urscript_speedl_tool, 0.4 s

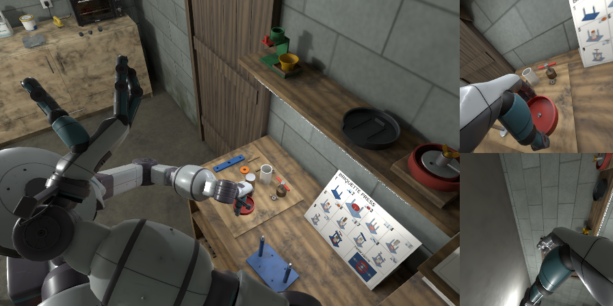R -248 284 437, -36 -60 72, 88 5 48, 119, tips 21 -14 152, 30 130 154, 6 130 155. L 53 1188 790, 0 100 0, -48 1 -88, 91, tips 21 -3 154, 30 -116 155, 6 -114 155. Base. Camera 1331, -1 73 68, 100 1 0

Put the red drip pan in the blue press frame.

speedl(in_tool([0.000, 0.000, 0.000, 0.00, 0.00, 0.00]), a=5) # right
rq_move(0) # right
set_thumb([0.000, 0.000, 0.000]) # right
set_index([0.000, 0.000, 0.000]) # right
set_middle([0.000, 0.000, 0.000]) # right
speedl(in_tool([0.161, 0.108, -0.134, 0.01, 0.00, 0.54]), a=5) # left
rq_move(92) # left
set_thumb([0.000, 0.000, 0.000]) # left
set_index([0.000, 0.000, 0.000]) # left
set_middle([0.000, 0.000, 0.000]) # left
set_base([0.000, 0.000, 0.000])
